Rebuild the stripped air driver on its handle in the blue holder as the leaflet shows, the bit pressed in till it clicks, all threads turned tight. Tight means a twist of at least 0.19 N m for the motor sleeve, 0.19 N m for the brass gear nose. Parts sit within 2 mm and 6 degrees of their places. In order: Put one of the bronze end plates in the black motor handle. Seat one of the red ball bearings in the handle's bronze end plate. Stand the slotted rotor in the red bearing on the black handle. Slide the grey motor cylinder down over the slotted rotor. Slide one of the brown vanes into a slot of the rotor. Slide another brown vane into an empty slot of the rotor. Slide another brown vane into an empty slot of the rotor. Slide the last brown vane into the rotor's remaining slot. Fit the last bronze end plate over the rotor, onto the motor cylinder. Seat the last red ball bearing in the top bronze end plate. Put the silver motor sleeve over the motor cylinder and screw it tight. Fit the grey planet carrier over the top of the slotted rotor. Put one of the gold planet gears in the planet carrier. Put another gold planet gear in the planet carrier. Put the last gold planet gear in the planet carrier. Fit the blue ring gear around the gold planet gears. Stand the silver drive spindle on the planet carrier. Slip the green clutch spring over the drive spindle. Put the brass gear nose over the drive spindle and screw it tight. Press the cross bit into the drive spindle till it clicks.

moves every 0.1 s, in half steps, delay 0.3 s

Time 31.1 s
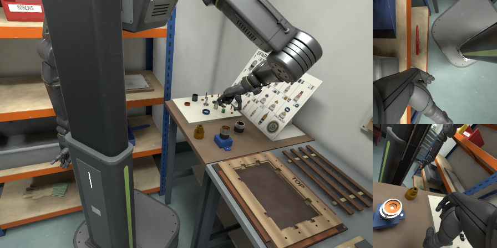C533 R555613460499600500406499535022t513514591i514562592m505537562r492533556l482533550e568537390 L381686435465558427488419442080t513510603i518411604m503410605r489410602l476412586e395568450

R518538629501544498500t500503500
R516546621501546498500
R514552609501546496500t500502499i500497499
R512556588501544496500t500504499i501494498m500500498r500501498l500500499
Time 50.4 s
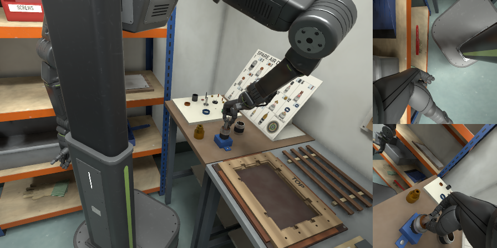C533 R552616437499600502451498587007t514526604i513555605m506538553r491536547l482535543e569516371 L381686435465558427488419442080t513510603i518411604m503410605r489410602l476412586e395568450

hold
Rt500513496
hold
hold
hold
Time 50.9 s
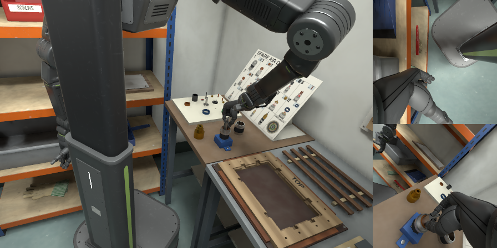C533 R552617437499600502451498587007t515526604i513555605m506538553r491536547l482535543e568516370 L381686435465558427488419442080t513510603i518411604m503410605r489410602l476412586e395568450

hold
hold
hold
R498500499t500507498i501493498
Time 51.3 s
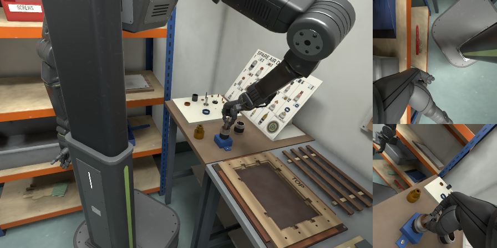C533 R552617437499600502451498587007t514526604i513555605m506538553r491536547l482535543e568517370 L381686435465558427488419442080t513510603i518411604m503410605r489410602l476412586e395568450

Rt501500500i500499500
Rt500499500i500501500
Rt500499500i500502500
Rt500498500i500502500
Rt500497500i500502500
